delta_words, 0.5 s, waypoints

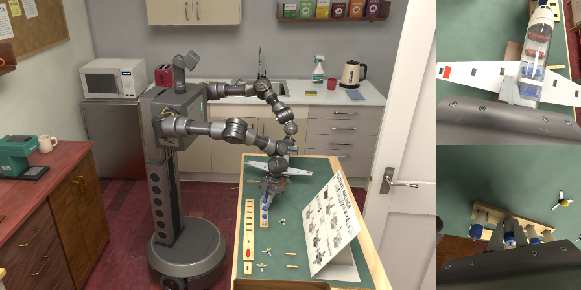R 208 1032 1350, -26 95 -16, 52 0 -85, 21. L 344 977 1606, -17 89 -43, -93 0 36, 0. Base. Camera 1080, -1 46 89, 100 2 0

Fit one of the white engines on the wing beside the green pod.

R left 8 up 56 away 10 tipaway 0 close 11 L left 3 down 14 away 2 tipaway 1 tipleft 1 B500500500
